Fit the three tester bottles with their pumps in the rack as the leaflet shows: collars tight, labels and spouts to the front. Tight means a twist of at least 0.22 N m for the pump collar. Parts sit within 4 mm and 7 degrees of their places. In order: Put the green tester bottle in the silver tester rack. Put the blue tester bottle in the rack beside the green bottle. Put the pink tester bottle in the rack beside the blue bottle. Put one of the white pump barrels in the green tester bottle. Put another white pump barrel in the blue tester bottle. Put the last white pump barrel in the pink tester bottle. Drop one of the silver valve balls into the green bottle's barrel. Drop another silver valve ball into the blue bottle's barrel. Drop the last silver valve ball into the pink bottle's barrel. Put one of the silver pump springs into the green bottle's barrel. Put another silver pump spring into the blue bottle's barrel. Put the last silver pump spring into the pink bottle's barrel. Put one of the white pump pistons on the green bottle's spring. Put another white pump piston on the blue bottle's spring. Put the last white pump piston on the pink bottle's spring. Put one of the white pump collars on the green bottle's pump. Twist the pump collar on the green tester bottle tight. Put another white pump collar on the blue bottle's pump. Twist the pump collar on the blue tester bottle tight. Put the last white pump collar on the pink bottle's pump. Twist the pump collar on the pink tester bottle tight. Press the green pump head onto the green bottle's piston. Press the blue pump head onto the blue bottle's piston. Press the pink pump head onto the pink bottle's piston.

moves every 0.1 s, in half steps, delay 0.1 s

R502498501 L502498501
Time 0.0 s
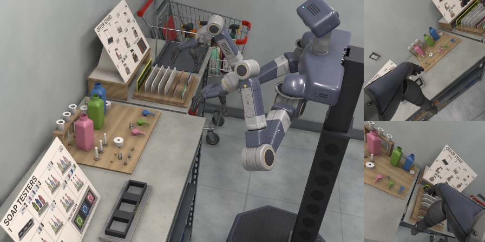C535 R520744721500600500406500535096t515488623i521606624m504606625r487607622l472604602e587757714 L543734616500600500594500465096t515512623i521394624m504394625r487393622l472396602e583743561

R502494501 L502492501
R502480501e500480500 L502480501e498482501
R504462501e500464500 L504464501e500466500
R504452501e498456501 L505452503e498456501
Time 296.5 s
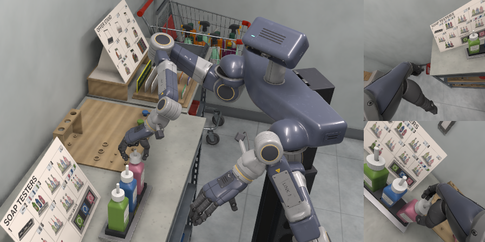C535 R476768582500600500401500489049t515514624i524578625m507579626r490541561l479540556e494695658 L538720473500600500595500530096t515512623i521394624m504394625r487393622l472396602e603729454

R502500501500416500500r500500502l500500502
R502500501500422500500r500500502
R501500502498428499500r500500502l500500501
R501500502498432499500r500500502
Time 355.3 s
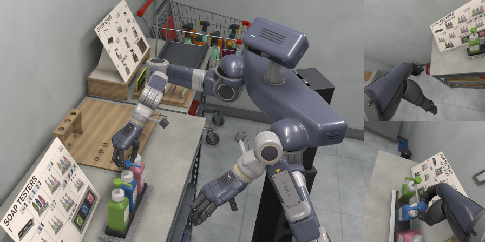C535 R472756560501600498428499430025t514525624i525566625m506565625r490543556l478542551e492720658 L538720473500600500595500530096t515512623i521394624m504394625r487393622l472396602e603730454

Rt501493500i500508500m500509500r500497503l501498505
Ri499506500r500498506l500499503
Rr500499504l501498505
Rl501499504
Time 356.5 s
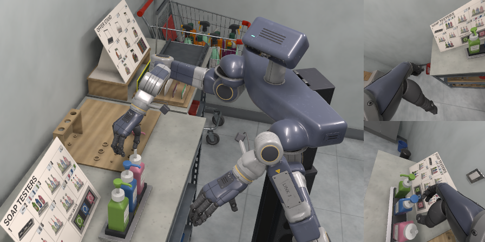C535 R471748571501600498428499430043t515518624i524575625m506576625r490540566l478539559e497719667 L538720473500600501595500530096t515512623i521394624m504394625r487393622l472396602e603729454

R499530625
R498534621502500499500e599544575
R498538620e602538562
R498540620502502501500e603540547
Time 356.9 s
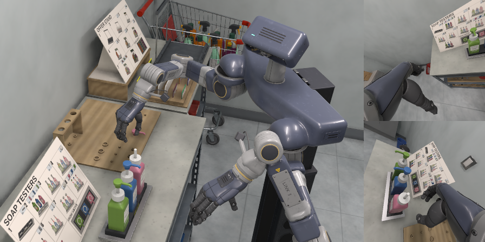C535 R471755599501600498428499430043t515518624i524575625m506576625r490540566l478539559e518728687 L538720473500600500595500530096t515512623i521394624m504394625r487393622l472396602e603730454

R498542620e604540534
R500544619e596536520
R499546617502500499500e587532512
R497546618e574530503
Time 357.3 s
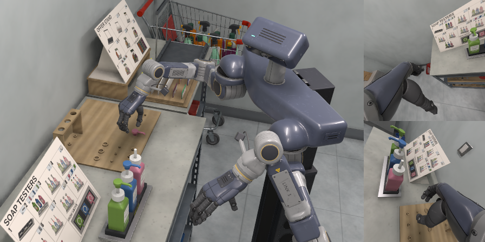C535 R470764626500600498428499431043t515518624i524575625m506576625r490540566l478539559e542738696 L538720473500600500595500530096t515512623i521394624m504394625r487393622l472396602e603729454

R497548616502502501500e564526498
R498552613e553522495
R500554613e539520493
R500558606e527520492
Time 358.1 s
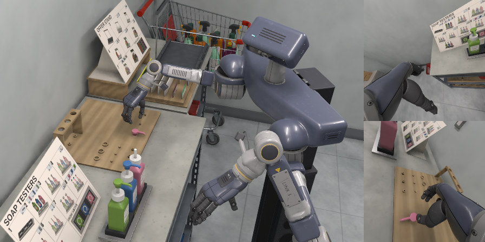C535 R468789673500600499427499432043t515518624i524575625m506576625r490540566l478539559e561748693 L538720473500600500595500530096t515512623i521394624m504394625r487393622l472396602e603729454

R501532512
R501518502
hold
hold
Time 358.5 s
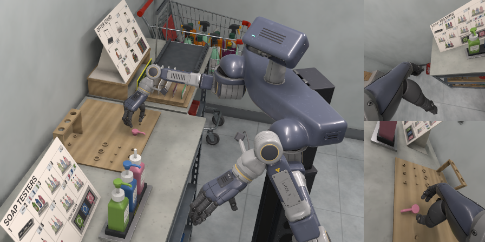C535 R468796677500600500427499432043t515518624i524575625m506576625r490540566l478539559e561751692 L538720473500600500595500530096t515512623i521394624m504394625r487393622l472396602e603730454

hold
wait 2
R503498497
hold
hold
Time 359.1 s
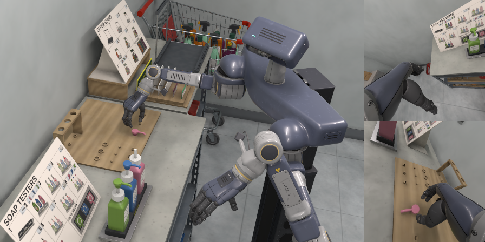C535 R468796677500600500427500432043t515518624i524575625m506576625r490540566l478539559e562751692 L538720473500600500595500530096t515512623i521394624m504394625r487393622l472396602e603729454

hold
R502526499t500505500i500496500m500496500
R502550499
R502550499m500496500e499516490
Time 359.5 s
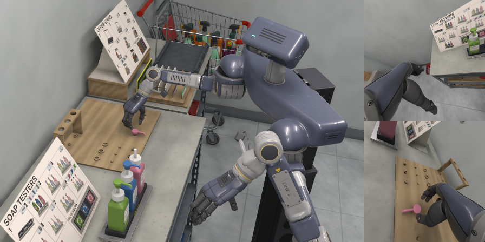C535 R468800676500600500427500432038t515520624i524573625m506574625r490540566l478539559e562752691 L538720473500600500595500530096t515512623i521394624m504394625r487393622l472396602e603729454

R502538499t500504500i500496500m500496500
R502520499m500496500
R502504499500502500500t500504500i500497500m500496500
Rt500504500i500497500m500496500
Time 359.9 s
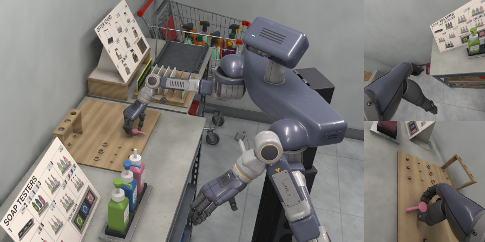C535 R468807676500600500427500432029t515524624i524568625m506568625r490540566l478539559e562755689 L538720473500600500595500530096t515512623i521394624m504394625r487393622l472396602e603729454

Rt500504500i500497500m500496500
Rt500499500i500497500m500496500
Ri500497500m500501500
Ri500496500
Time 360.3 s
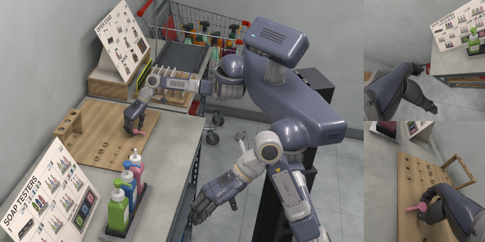C535 R468807676500600500426500432025t515525625i524565625m506565625r490540566l478539559e562755689 L538720473500600500595500530096t515512623i521394624m504394625r487393622l472396602e603729454

hold
Rt500504500i500501500m500499500
Rt501510498i499499499m500496499r500500499l500500499
Rt501511498i499497499m500495499r500500497l501500497
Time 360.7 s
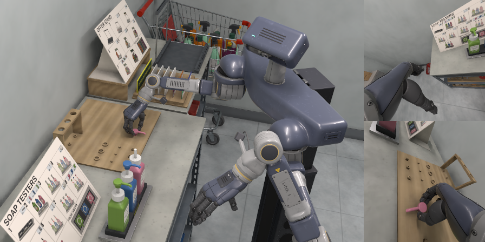C535 R468807676500600500426500432025t515525625i524564625m506566625r490540566l478539559e562755689 L538720473500600500595500530096t515512623i521394624m504394625r487393622l472396602e603729454

Ri499495499
Rt501510497i499494498m500495498r500500497l501501497
Rt501513497i499493498m500494498r500500497
Rl500500498
Rt501514496i499493498m500493497r500500497l500500498
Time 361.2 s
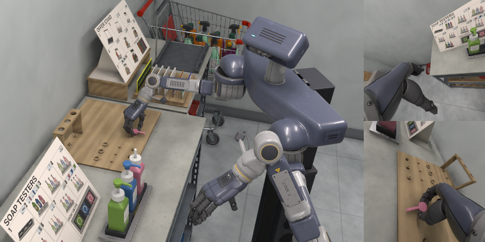C535 R468807676500600500426500432022t515527624i523563625m506565625r490540561l479540555e562755689 L538720473500600500595500530096t515512623i521394624m504394625r487393622l472396602e603729454

Rt501515496i499492498l500500498
Rr500501497l500501498
Rm500493498l500501498
Rl500501498
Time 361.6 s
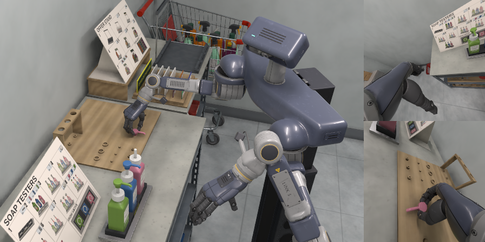C535 R468807676500600500426500432022t515527624i523563625m506564625r490540558l479541553e562755689 L538720473500600500595500530096t515512623i521394624m504394625r487393622l472396602e603729454

Rr500501499
R502494501
R502472499
R502446491r499501499
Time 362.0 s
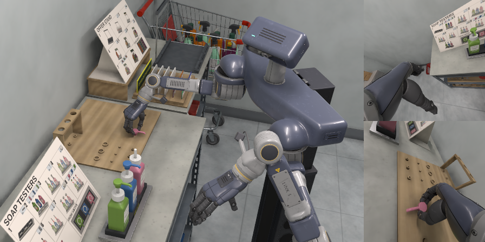C535 R468806676500600500426500432022t515527624i524563625m506565625r490541557l478541551e562755689 L538720473500600500595500530096t515512623i521394624m504394625r487393622l472396602e603729454

R505428467
R507422439e501472516
R508422421e495470518
R509424410e486474515
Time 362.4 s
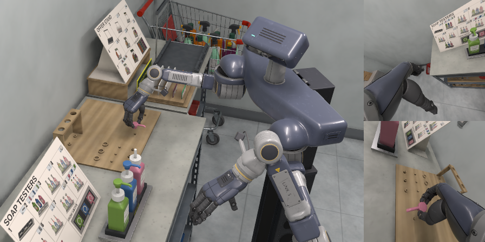C535 R469790667500600500426500432022t515527624i524563625m506565625r490542556l478541551e562751692 L538720473500600500595500530096t515512623i521394624m504394625r487393622l472396602e603729454

R511428403t502518495i499491497m499491496r500501500e476476511
R510430401t502519494e466474512
R510434401e455472511
R510436399e440468507
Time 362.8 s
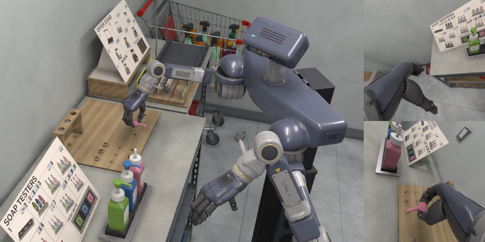C535 R471774645500600500426500432021t515527624i524563625m506564625r490543556l478541551e557745695 L538720473500600500595500530096t515512623i521394624m504394625r487393622l472396602e603730454

R509438397i498491497e428464504
R511438395e418460497
R511440395e407452488
R511444395
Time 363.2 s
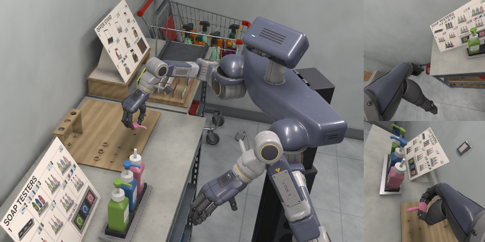C535 R473760622500600500426500432021t515527624i523563625m506564625r490543556l478541551e542736696 L538720473500600500595500530096t515512623i521394624m504394625r487393622l472396602e603729454

R513448394
R511450395e397446453
R510460401e404448445
R509470412e421456444
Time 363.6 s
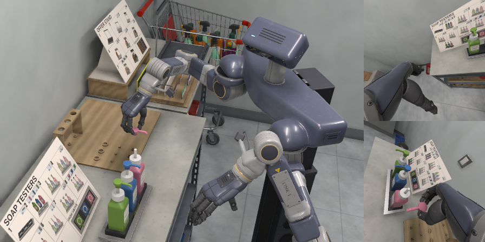C535 R475749598500600500426500432021t515528624i523563625m506564625r490543556l478541551e519725689 L538720473500600500595500530096t515512623i521394624m504394625r487393622l472396602e603729454

R508484429
R507500446
R506516471
R503522491
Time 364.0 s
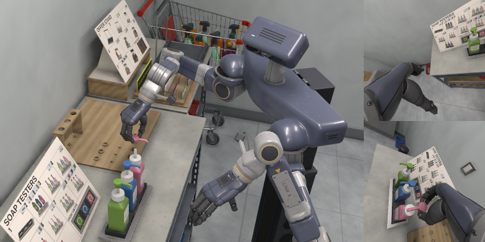C535 R476747583500600500426500432021t515528624i523563625m506564625r490543556l478541551e505718677 L538720473500600500595500530096t515512623i521394624m504394625r487393622l472396602e603730454

R502514501
R501504504
hold
hold
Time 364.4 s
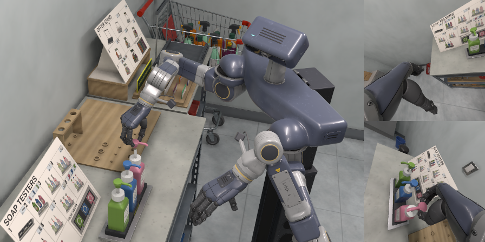C535 R476750583500600500426500432021t515528624i523563625m506564625r490543556l478541551e504719676 L538720473500600500595500530096t515512623i521394624m504394625r487393622l472396602e603729454

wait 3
R502500501
hold
R504506501500502500500
R504512501500506500500
R504514501
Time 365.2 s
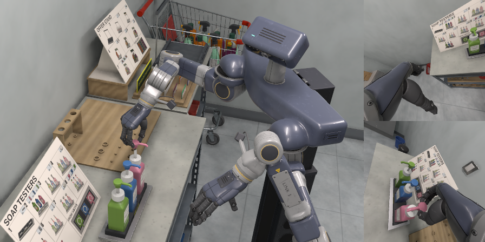C535 R476751583500600500425500433021t515528624i523563625m506564625r490543556l478541551e504720676 L538720473500600500595500530096t515512623i521394624m504394625r487393622l472396602e603729454

R504512501502502501500
R502510501
R502510501
R502506501t501518495i499490497
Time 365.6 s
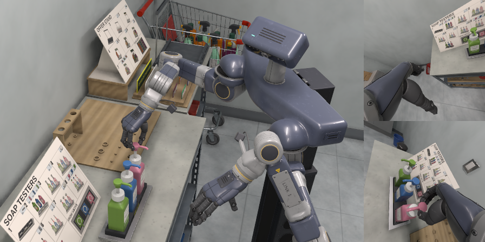C535 R477754582499600501424500435021t515528624i523563625m506564625r490543556l478541551e504721676 L538720473500600500595500530096t515512623i521394624m504394625r487393622l472396602e603729454

hold
hold
R501508502t501522493i498489496m500490496e501498504
R501514502t502526491i498488495m500488495
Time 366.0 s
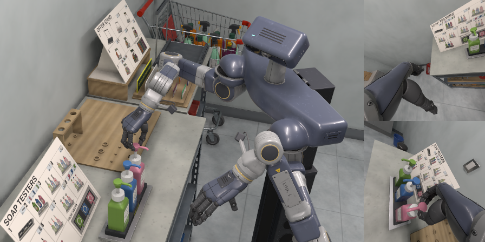C535 R477754582499600501424500435021t514527624i524562625m506564625r490543556l478541551e504721676 L538720473500600500595500530096t515512623i521394624m504394625r487393622l472396602e603729454

R501516504i498487496
R501516504t503527491i498488496
R501516504t504527491
hold
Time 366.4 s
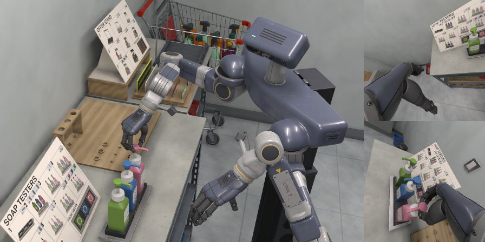C535 R477756582499600501424500435021t514527624i524562625m506564624r490543556l478541551e504722676 L538720473500600500595500530096t515512623i521394624m504394625r487393622l472396602e603729454

hold
R501506504499506498500
R501504504499512498500
R501504504500512500500
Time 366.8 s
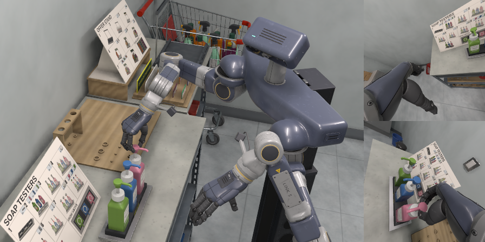C535 R477756582499600500422500437021t514527624i524562625m506564624r490543556l478541551e504722676 L538720473500600500595500530096t515512623i521394624m504394625r487393622l472396602e603730454

R503504503500510500500
hold
R502504501
hold
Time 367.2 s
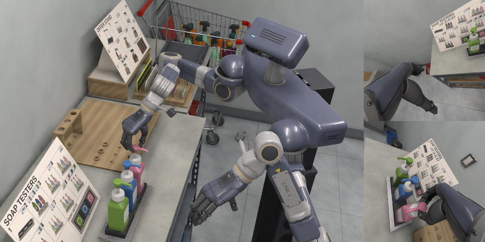C535 R477756582499600500419499441021t514527624i524562625m506564624r490543556l478541551e503721675 L538720473500600500595500530096t515512623i521394624m504394625r487393622l472396602e603730454

hold
R501502504t503521494i498491497m500491497
R501500504t501507498i499497499m500497499
Rt500499500i500501500m500501500
Rt500498500i500502500m500502500
Rt500497500i500503500m500503500
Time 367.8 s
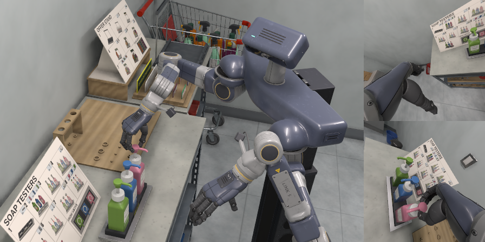C535 R476756582500600500419500442024t514525624i524563625m506565625r490543556l478541551e503721675 L538720473500600500595500530096t515512623i521394624m504394625r487393622l472396602e603730454

Rt500496500i500504500m500504500
R502500501t501492500i500510500m500509500r500499502l500500503
Rt501494500r500498506l500499503
Ri500507500r500499504l501498506
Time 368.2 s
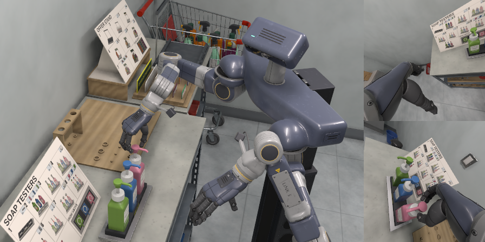C535 R477756583500600500419500442037t514519624i524571625m506573625r490542558l478541553e503721675 L538720473500600500595500530096t515512623i521394624m504394625r487393622l472396602e603729454

hold
R502494501r500500502l500500503
R505466503l500500502
R511434507t500501500r500500502e496460499
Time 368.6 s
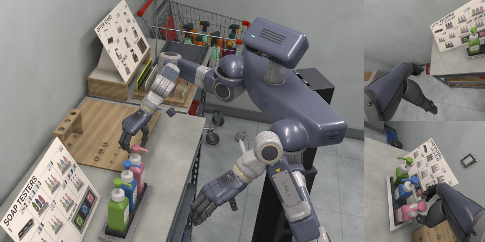C535 R477755583500600500419500442043t515517624i524575625m506576625r490541562l478540558e503721675 L538720473500600500595500530096t515512623i521394624m504394625r487393622l472396602e603729454

R533416521r500500502e505448511
R559412539r500500502l501500501
R575420551r500500502
R582436553
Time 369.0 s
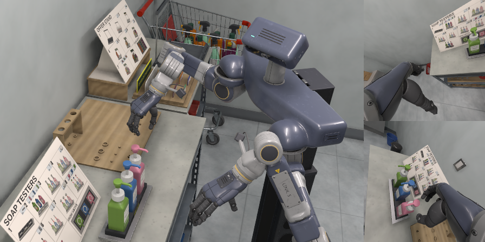C535 R486737588499600500419499442042t515518624i524576625m506576625r490541564l479539559e505712678 L538720473500600500595500530096t515512623i521394624m504394625r487393622l472396602e603730454

R575456549r500499501e535478527
R562472542r500499501
R546488530
R531502520
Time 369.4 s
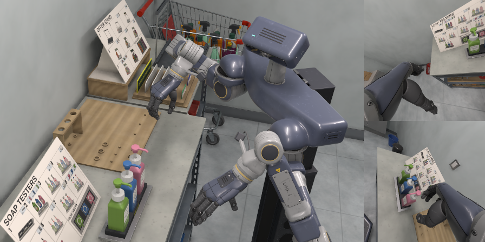C535 R501728598499600500419499442042t515518624i524576625m506576625r490540566l479539559e513708685 L538720473500600500595500530096t515512623i521394624m504394625r487393622l472396602e603729454

hold
R505502503
R502500501
hold
hold
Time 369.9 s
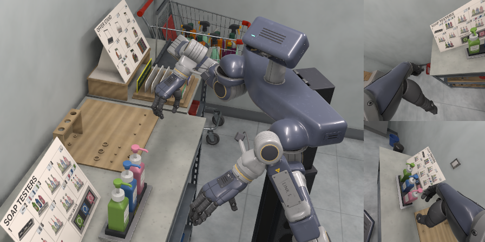C535 R503729600500600500419500441042t515518624i524576625m506576625r490540566l479539559e515709687 L538720473500600500595500530096t515512623i521394624m504394625r487393622l472396602e603729454

hold
hold
R501500504
hold
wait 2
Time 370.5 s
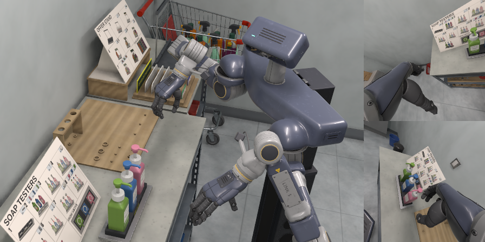C535 R503729600500600500419500442042t515518624i524576625m506576625r490540566l479539559e515709687 L538720473500600500595500530096t515512623i521394624m504394625r487393622l472396602e603729454

hold
hold
hold
hold
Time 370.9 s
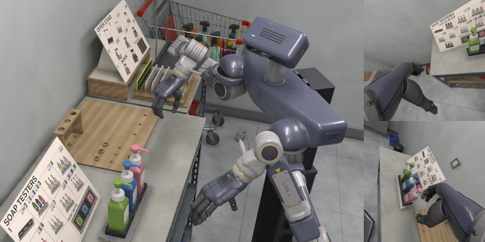C535 R503729600500600500419500442042t515518624i524576625m506576625r490540566l479539559e515709687 L538720473500600500595500530096t515512623i521394624m504394625r487393622l472396602e603729454

hold
hold
hold
hold
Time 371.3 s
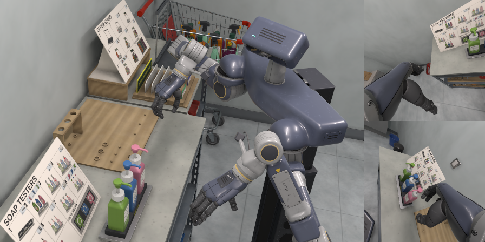C535 R503729600500600500419500442042t515518624i524576625m506576625r490540566l479539559e515709687 L538720473500600500595500530096t515512623i521394624m504394625r487393622l472396602e603729454

done
